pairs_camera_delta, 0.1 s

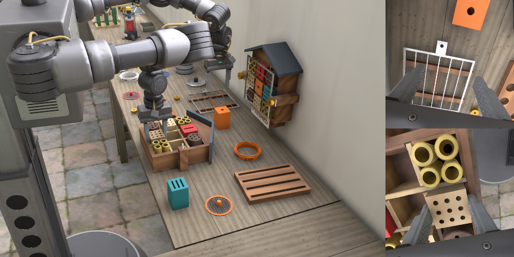R -130 24 1259, 0 84 54, -94 18 -28, 51. L 104 -185 1468, 0 84 54, -95 16 -25, 74. Base. Camera 1585, 0 -84 -54

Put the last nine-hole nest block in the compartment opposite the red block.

R: position x=+0 y=+0 z=+0 grip=+15 | L: position x=+0 y=+0 z=+0 | base forward=+0 left=+0 turn_left=+0.0
